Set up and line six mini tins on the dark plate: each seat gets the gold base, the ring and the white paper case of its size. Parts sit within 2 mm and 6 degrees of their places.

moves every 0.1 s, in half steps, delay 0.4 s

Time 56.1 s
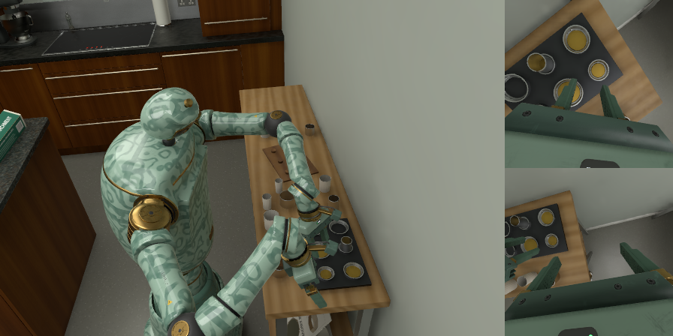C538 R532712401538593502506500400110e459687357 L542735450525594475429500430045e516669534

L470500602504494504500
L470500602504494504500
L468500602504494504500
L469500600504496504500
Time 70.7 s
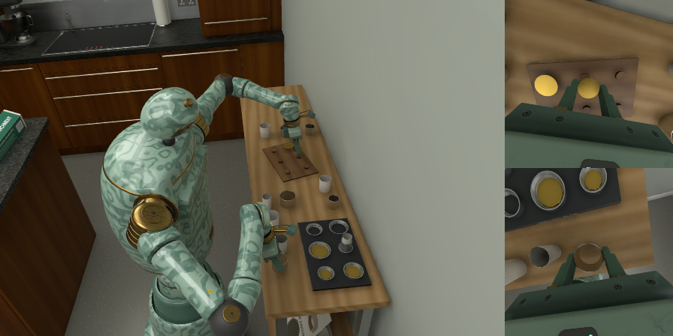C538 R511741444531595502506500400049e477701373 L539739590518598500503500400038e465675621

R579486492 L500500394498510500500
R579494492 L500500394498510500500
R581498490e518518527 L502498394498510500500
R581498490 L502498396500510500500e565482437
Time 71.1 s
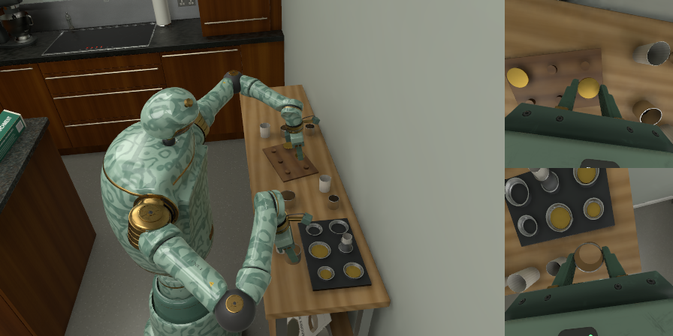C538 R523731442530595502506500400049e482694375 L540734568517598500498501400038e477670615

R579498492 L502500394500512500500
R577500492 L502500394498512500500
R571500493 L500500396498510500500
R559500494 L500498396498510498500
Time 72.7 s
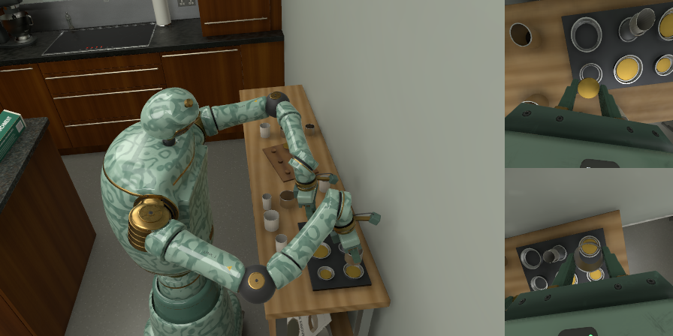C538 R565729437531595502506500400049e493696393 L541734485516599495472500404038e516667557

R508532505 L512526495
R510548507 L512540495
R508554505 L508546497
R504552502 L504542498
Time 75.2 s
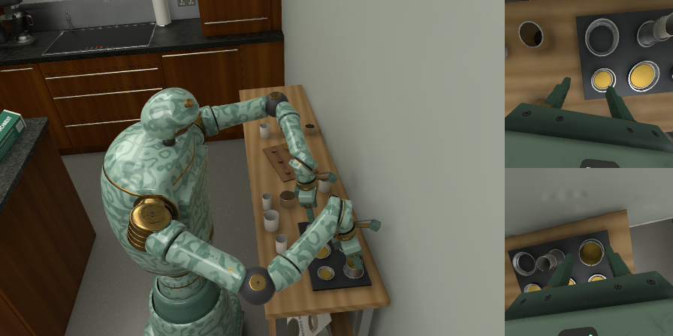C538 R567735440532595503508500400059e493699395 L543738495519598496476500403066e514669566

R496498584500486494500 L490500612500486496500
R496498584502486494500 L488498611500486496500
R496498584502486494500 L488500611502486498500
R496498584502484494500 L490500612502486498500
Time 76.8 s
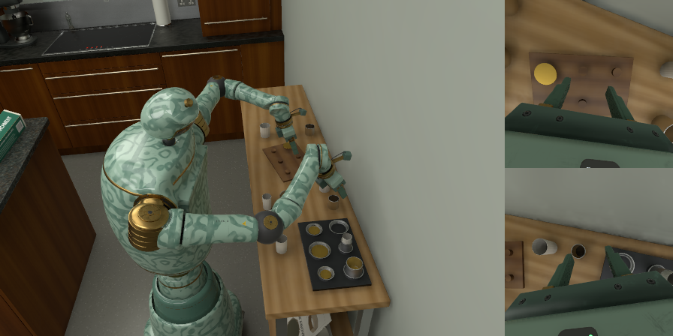C538 R565730508541589522548500412059e501695439 L535737592528596504515499401066e455679624

R500514500 L499518510e498506498
hold
R498500500500500498500
hold
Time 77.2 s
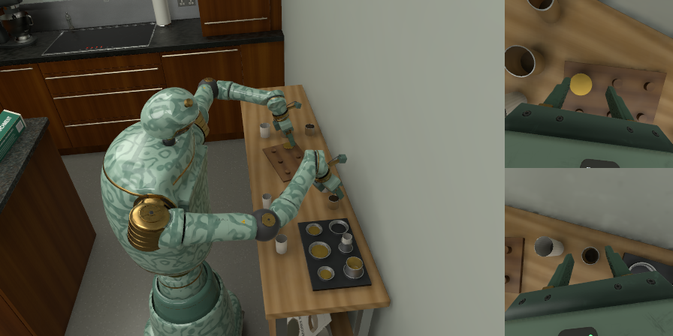C538 R565739516542587527554500416059e499700443 L533742611530595506522500402066e447682625

hold
hold
hold
R498496498
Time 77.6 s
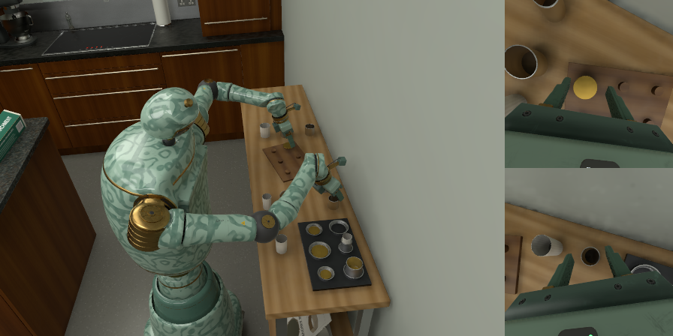C538 R565741516542587528555500417059e498701443 L533744612530595507523500403066e447682625

hold
hold
hold
R498514502500500500497 L494508504
R498528502 L492514505
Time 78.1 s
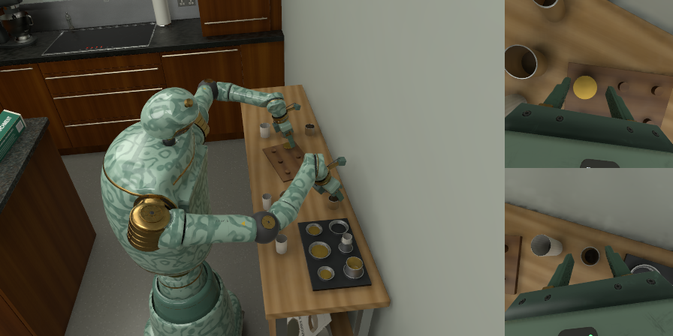C538 R565741516542586528555500417059e499701443 L533744612530595507523500403066e447682625

R498534500 L494518506
R498534498 L496518502
R498526498 L498514500
R498516500 L498508500
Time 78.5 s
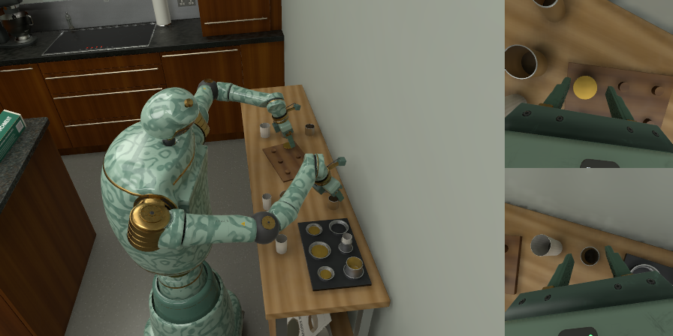C538 R565742516542586528555500417057e498701443 L533745613530595507523500403066e447682625

R498508500
hold
hold
R500498500500500500460 L500498500500500500460
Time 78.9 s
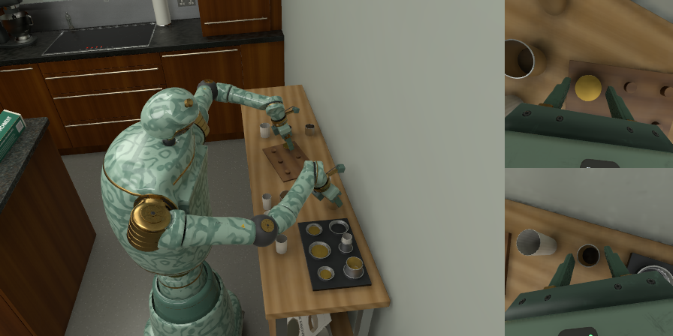C538 R565749515542586528555500417056e497705443 L532749613530595507523500403066e446683625

R500498500500500500460 L500500500500500500460
R500498500500500500460 L498500500500500500460
R498498500500500500490
R498498500500500500490 L498498498500500500460
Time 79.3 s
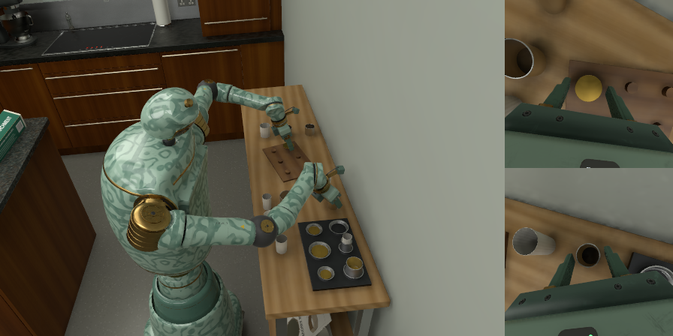C538 R565750515542587527555500417056e497705443 L532749613530595507523500403066e446683625

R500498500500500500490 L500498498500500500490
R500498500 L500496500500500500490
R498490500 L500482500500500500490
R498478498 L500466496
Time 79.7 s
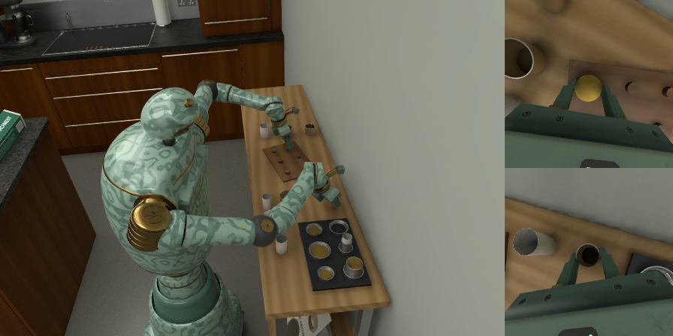C538 R565750516542587527555500417039e497705443 L532749613530595507523500403048e446683625

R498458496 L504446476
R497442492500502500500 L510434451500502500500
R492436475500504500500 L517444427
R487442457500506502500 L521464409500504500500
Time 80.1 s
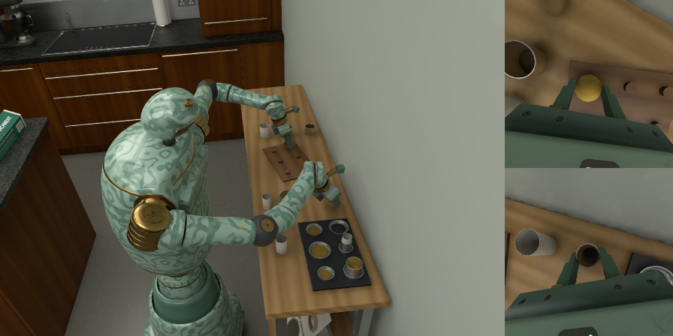C538 R565749516542587527555500417039e497705443 L532747613530595507523500403048e446683625

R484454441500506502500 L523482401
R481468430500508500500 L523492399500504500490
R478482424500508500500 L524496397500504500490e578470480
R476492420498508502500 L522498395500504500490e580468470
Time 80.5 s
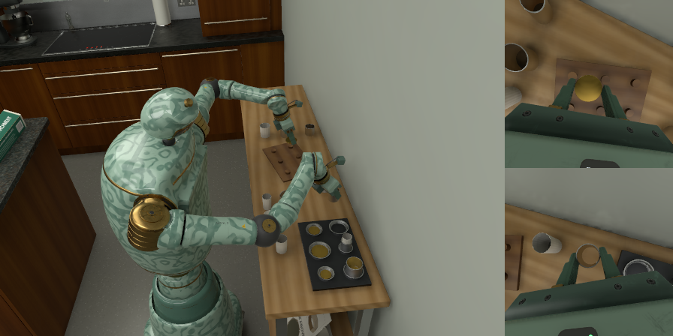C538 R564736512543586527553500415039e499701440 L535735601530595507522500402049e450681625

R478498420498510502500 L523498399498504500500e579472464
R478500422500510502500 L521500399498506500500e577476460
R478500422500510502500 L523498399
R478502420500510502500 L524498397500504500500
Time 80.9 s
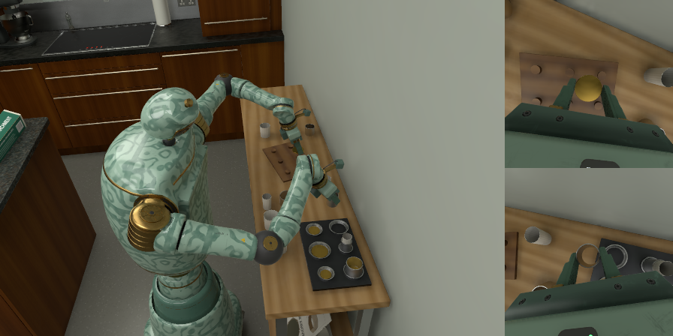C538 R559730497545586525548500412039e500701425 L540733579531595507519501402048e465675621

R478502420500510502500 L523498399500506500500
R476502422500510502500 L523498399
R476500422498512502500 L521500399498504500500
R478502422498510502500 L523498399498506498500
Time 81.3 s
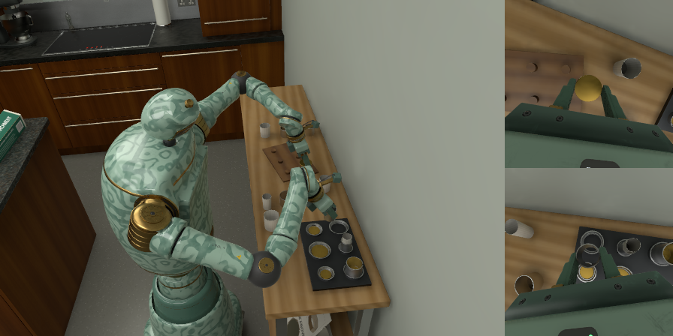C538 R555730480546586521541500409039e497703409 L546733556530595505516500401048e483669611

R478502422500510502500 L523498401500506498500
R478502422500510500500 L523500399
R480500424500508500500 L523498399498504500500e543496413
R479500430500508502500 L523498399
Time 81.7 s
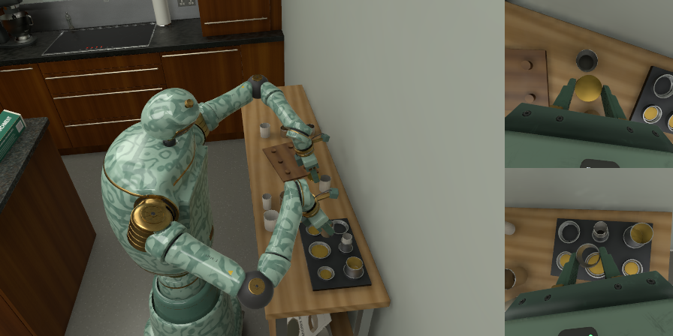C538 R550730463547586517534500406039e492704394 L551734533530595504512500401048e499667596

R482500443500508502500 L523498399500504498500
R487500455500506500500 L523500401500504498500
R490498469500504500500e481504483 L522498413498504498500
R493500483e489504491 L519498429498504498500
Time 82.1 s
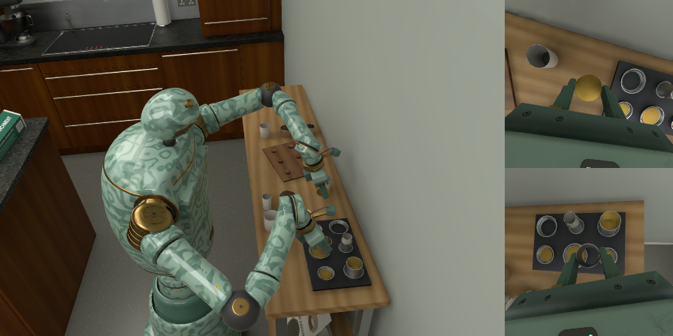C538 R545730446548586514528500404039e483703380 L556733511530595503509500400048e511667577

R496500494498502500500e496500498 L514498451
L508496471
L503498488
hold
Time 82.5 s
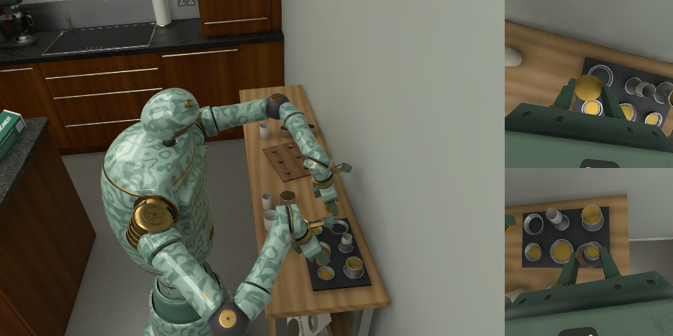C538 R542730437548587512524501403039e477703373 L560734490530595502507500400048e516668556

hold
hold
R508512501 L508510503
R516528503 L514526503
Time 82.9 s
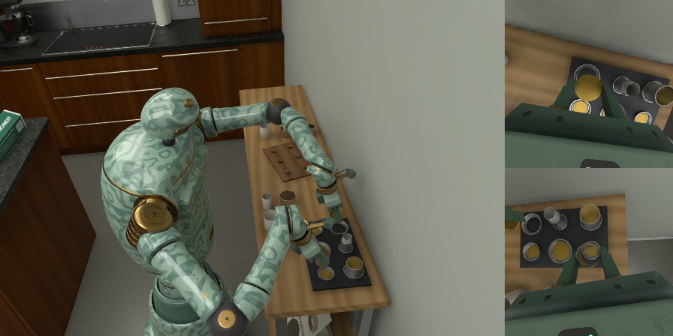C538 R542730436549587511523500403039e476703373 L562734484531595502506500400048e517669549

R516542505 L514540503
R512550503 L510544503
R504546502 L504542502
R500540502 L500536502
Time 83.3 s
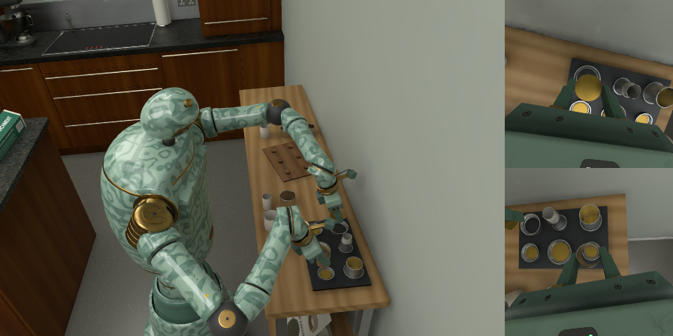C538 R543732436548587511523500403039e476703373 L563735485531595502506500400048e517669549

R498528502 L498524502
R498516500 L498514500
R498506500 L498506500
hold
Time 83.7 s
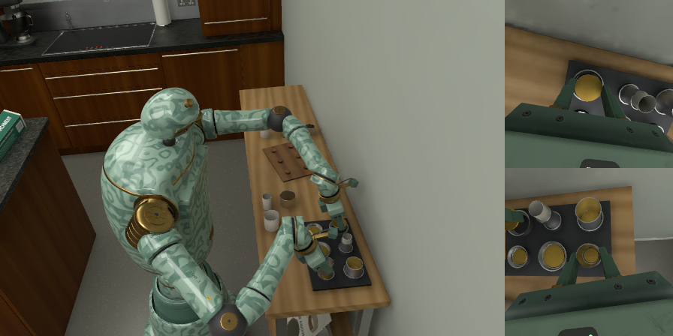C538 R546742437548587511523500403039e475709375 L565745485531595502506500400048e517675547

hold
hold
R500500500502500500537 L500498500500500500512
hold
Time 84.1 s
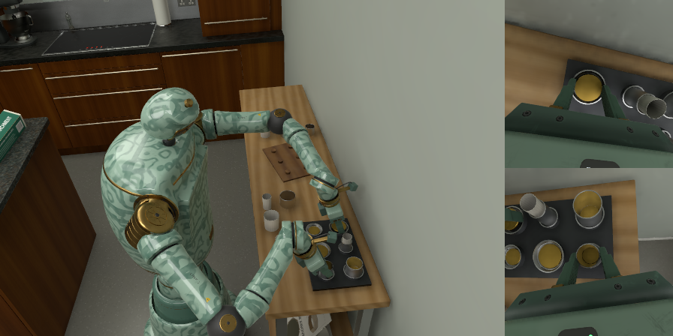C538 R546746437549587511523500403039e474711376 L565748485531595502506500400048e517678547

hold
R498498500
R498492500 L498490500
R498482500 L498474502
R498466504 L500448506
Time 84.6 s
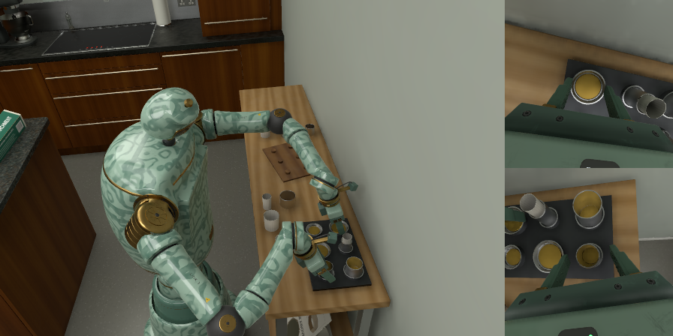C538 R546746437549587512523500403076e474711375 L565748485531595502506500400060e517678547

R497446510500496500500 L497420510
R492442527498494500500 L492404521500498498500
R484454553498492502500 L487400535
R479472573500490502500 L484412555
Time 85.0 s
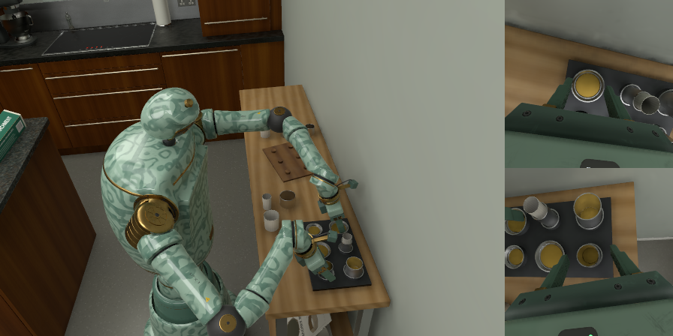C538 R546743437549587512523500403076e474710375 L565744485531595502506500400060e517676547

R478488581500490502500 L478430575502498500500
R476498582500488502500 L471452588
R478498583500486500500e532508553 L469474598500498500500
R478498583500486500500 L466492604500496500500
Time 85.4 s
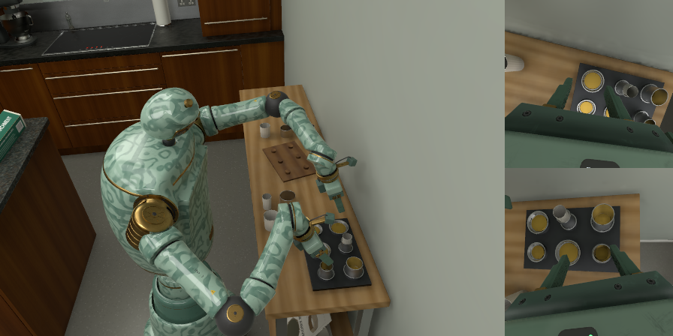C538 R543733445548587514528500404076e480705378 L563723491532595502507499400060e516664554

R476500582500486502500 L466498606
R476498582500486502500 L466500606
R478498583500484502500 L466500606502498500500
R476500582500484502500 L466500606
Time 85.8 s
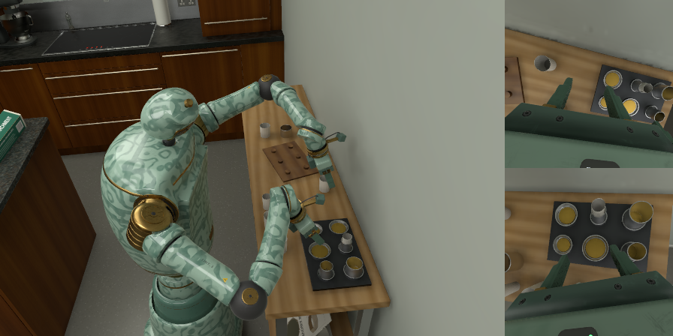C538 R539732464545587518537500407076e488705388 L557715511533594502508499400060e510657572

R476498582500486500500e519504566 L466500604500496500500
R478498583500486500500 L466502606
R478498583500484500500 L466502606502498500500
R476500582500484500500 L466500606502498500500
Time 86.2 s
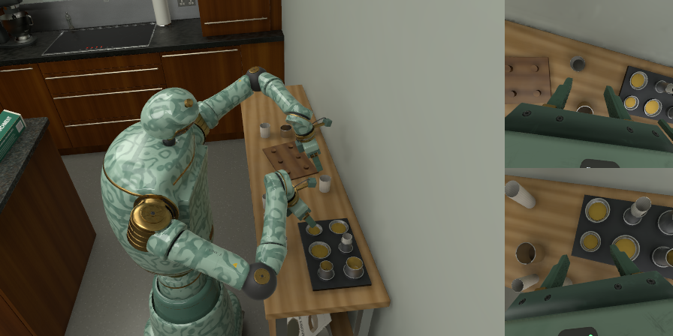C538 R534732482542588522547500412076e494705401 L550714534534594503510500400060e499658593

R476502580500486502500 L466500602
R478508579500488502500 L468500604500496500500
R478516577500488500500e495514566 L468500604
R481524565500488500500 L466502604502498500500
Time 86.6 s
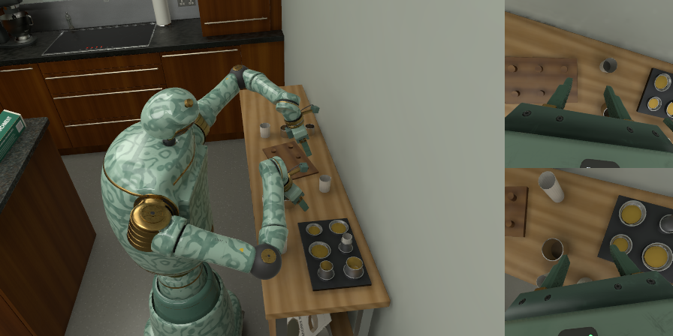C538 R529732501538588526557500418076e498704416 L543715557534594504511500401060e482663610

R487530545502490500500 L466502606502498498500
R492528523502492500500 L469502598
R497522508 L474502586502498500500
R498514502500498500500 L481506565
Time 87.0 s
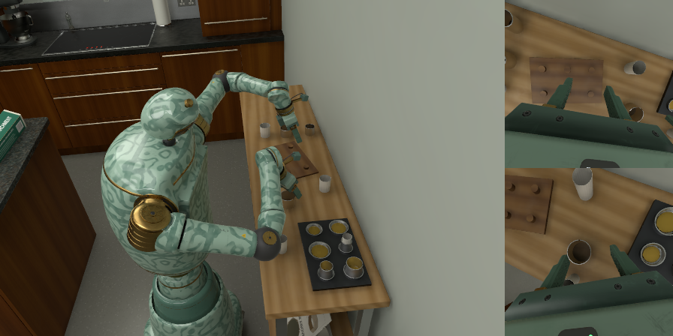C538 R525735518535589529565500424076e499705431 L536714579535594504513499401060e464672621

R500506500500498500500 L489510539502498500500
L493508520
Le496512498
hold
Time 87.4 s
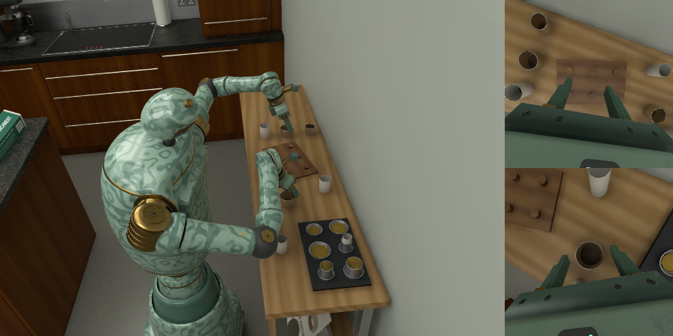C538 R524740523533589531568500427076e497709436 L531715598536593504514499401060e447681625

L500500500
hold
R498506500
R496520502
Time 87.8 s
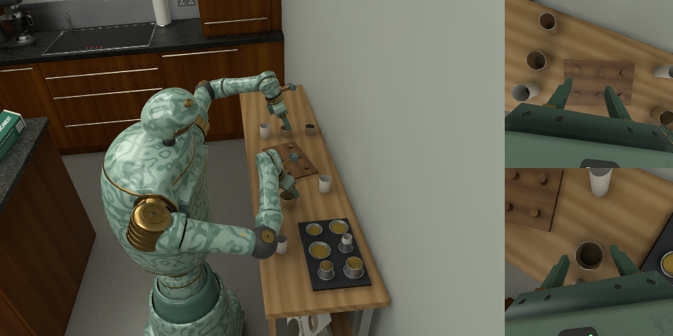C538 R524741523533589531569500427076e497709436 L529716603536593505515500401060e444684625

R496530502
R498534500
R498530500
R500520500
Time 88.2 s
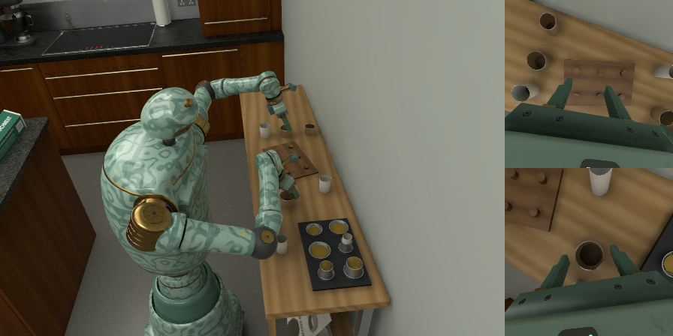C538 R523742523533589531569500427076e497709436 L529717604535593505515500401060e444684625

R498510500
hold
R500500498
hold
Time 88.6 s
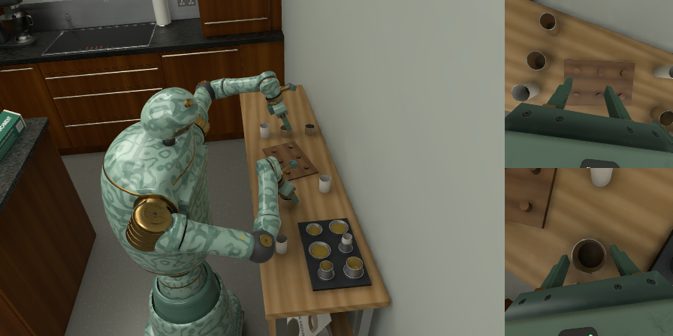C538 R523749523533589531569500428076e495713436 L529717603535593505515500401060e444684625

hold
R498498500500500500460
R498498500500500500460
R500500500500500500460
R500500500500500500490
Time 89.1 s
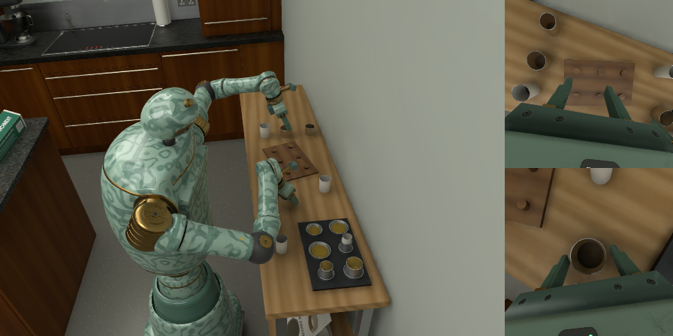C538 R523750523533589531569500427076e494714435 L529717603535593505515500401060e444684625

R498492500500500500490 L502500502
R498478500500500500490 L507502509500498498500
R502454494500502500500 L516506521
R503430484500504500500 L527510536500498498500
R511424463500508500500e518464477 L537514547500498496500
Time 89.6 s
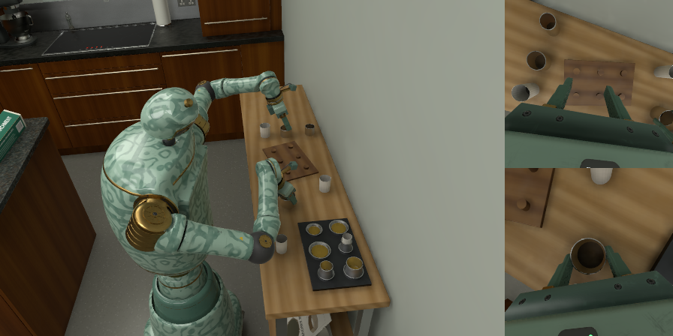C538 R523750523533589531569500427059e494714435 L529717603535593505515500401060e444684625

R517438437500510500500 L544518553500498496500
R524458418500512500500 L548518558502496496500
R527476406498514500500 L548518558502496494500
R527488402498514502500 L548518560502496494500
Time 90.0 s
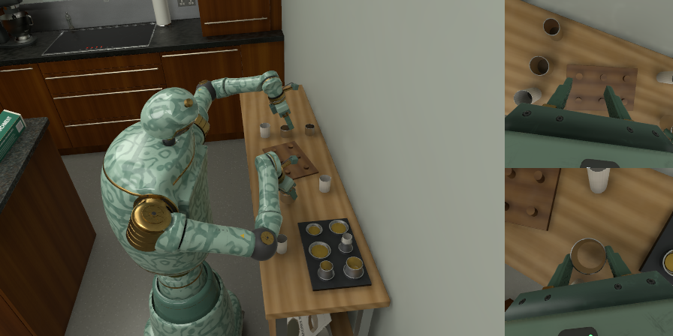C538 R524740522533589531568500426059e497708435 L533718608536593506516500401060e445684625

R527496402500514502500 L546518560502496494500
R529500402500516500500e482506422 L546520558
R529500400498516500500e477506426 L544526557500498494500
R527500402498516500500 L542530553502496494500
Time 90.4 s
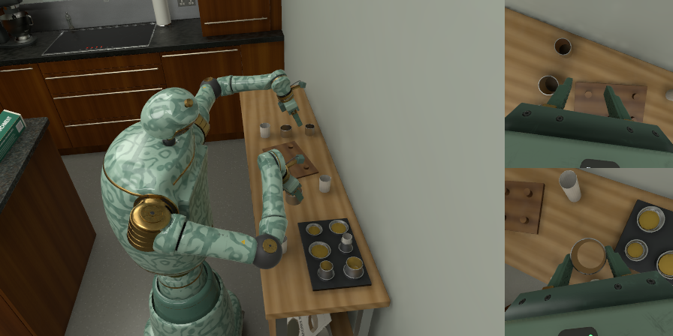C538 R528730505537589528561500421059e499703421 L543722620539592507518500402060e450680625

R527500404500514500500 L536536549502496494500
R527500410500512500500 L529538536
R522500423498512500500 L518538523502498496500
R516500441498510500500 L509532513502496496500
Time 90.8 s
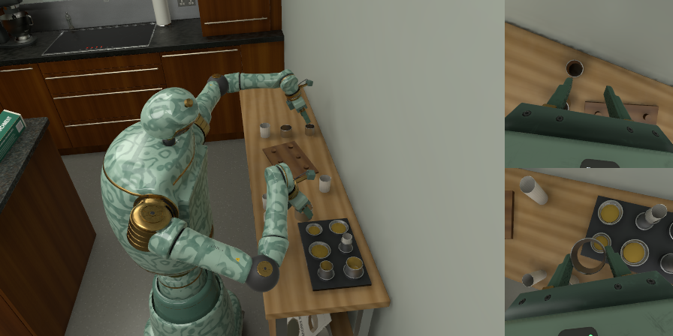C538 R535730484539589524552500414059e495704404 L553728633541591508520500402060e459676623

R511500463500506500500 L502520506
R505498480500504500500 L500512502
R501498492 L500504500
hold
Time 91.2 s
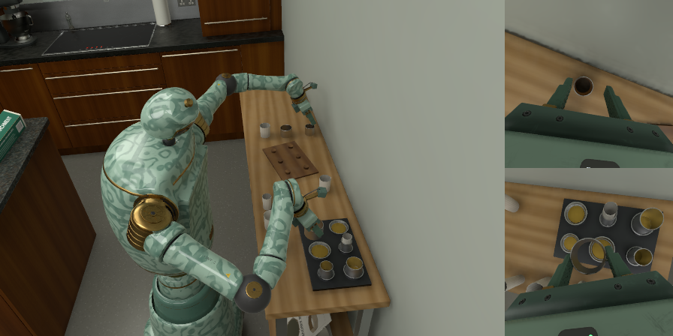C538 R540730464541589520543500410059e489703390 L560736641543590510522500402060e467675620

hold
hold
R506512504 L492512501
R512528507 L488526505
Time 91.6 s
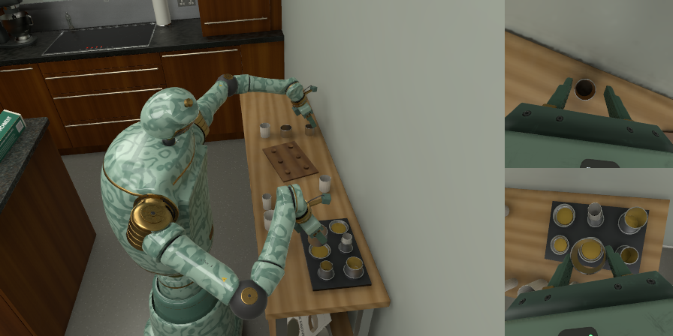C538 R542730459542589518540500408059e488703387 L561739642544589511523500403060e467676620

R513542509 L490534505
R510548507 L494532502
R504546502e487536507 L498524500
R500540500 L500514500
R500528500 L498506500
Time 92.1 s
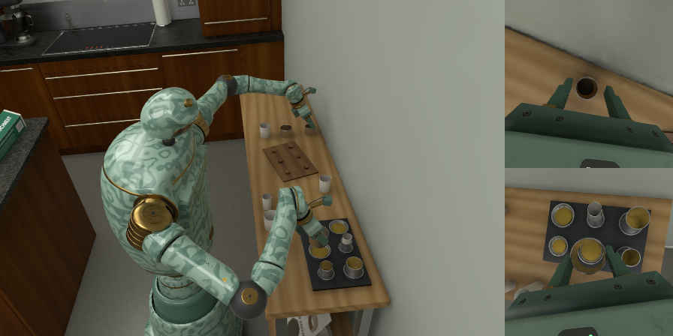C538 R543733459542589518540500408059e488705388 L559742643544589511523500403060e467677620

R500516500
hold
R498502500
hold
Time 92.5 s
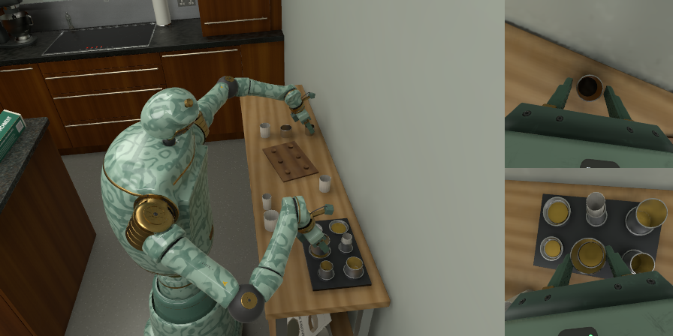C538 R544743460542589518540500408059e485712390 L559748643544589511523500403060e467678620

hold
R498498500500500500510 L500498500500500500460
L500498500500500500460
L500498500500500500460
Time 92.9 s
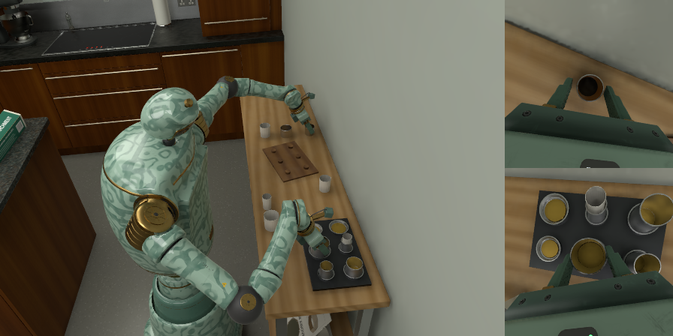C538 R544746460542589518540500408059e485713390 L559748643544589511523500403060e467678620

L498500500500500500490
R500498500 L498496498500500500490
R500488500 L500482498500500500490
R498474500 L500462498
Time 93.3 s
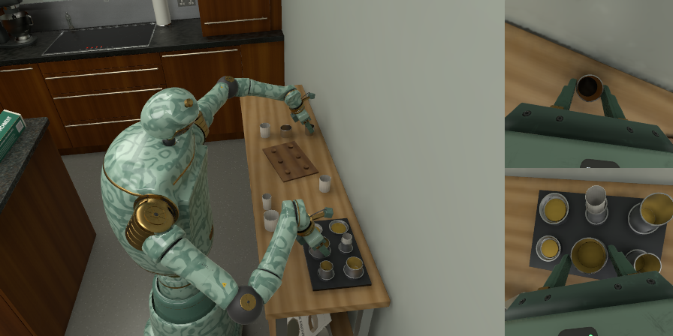C538 R544746460542589518540500408069e485713390 L559748643544589511523500403044e467678620

R498454498500502500500 L497436484500502500500
R496436494500504502500 L495418466500504500500
R493424485500506502500 L493428437498506500500
R490420475500508502500 L491450411498508500500
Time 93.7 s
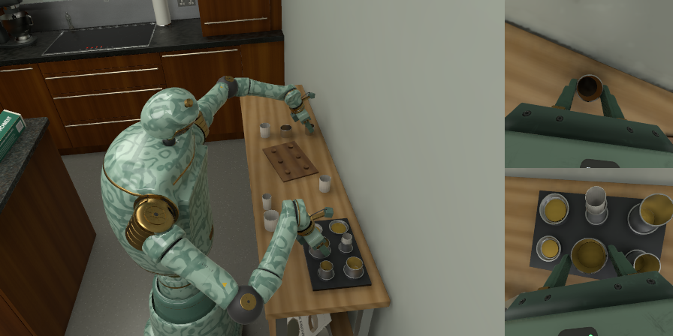C538 R544745460542589518540500408069e485713390 L559747643544589511523500403044e467678620

R485430459498510504500 L488472397500508500500
R478440446498512504500 L486486389500508500500
R473456434500512504500 L486496389500510502500
R471470426500512504500 L486498389498512502500
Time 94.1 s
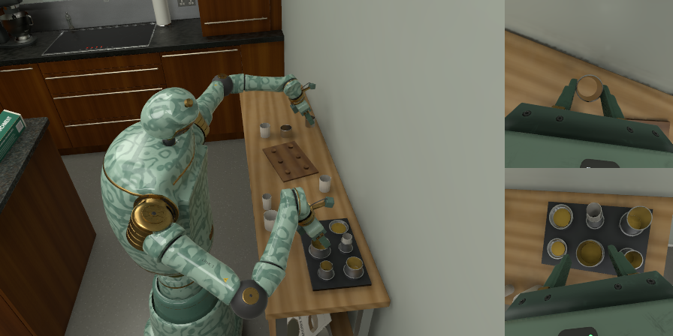C538 R544732459542589517537500407069e488704389 L558732635545589509521500402044e462676622

R470484420498514504500 L486500387498512500500
R468494419498514506500e452490448 L486500389498510500500
R468498419500514506500 L486500391500512502500
R468502417500514506500 L486500391500512502500
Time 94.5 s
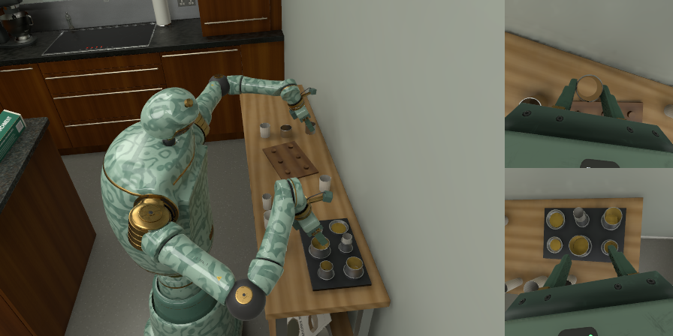C538 R539719448541590513529500404069e486694380 L555728612545589507515501401044e460677623

R468502417498512504500 L486500391498512500500
R468502421498512504500 L486500391498512500500
R470500424500512504500 L486498393500512500500
R471502426500512504500 L486498395500512500500
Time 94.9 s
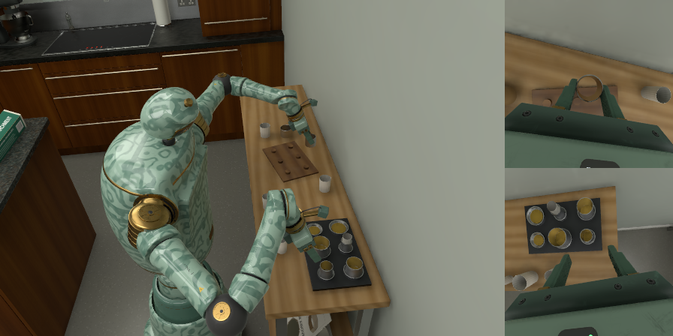C538 R533716431540591508519500402069e475691368 L552728588545589503506501400044e464675621

R475504436498510504500 L486500393498512500500
R480504450500508504500 L486500391500512500500
R488506471500506502500e479496492 L488500391500512500500e569448439
R495508486500504502500e488502495 L488498393500512500500
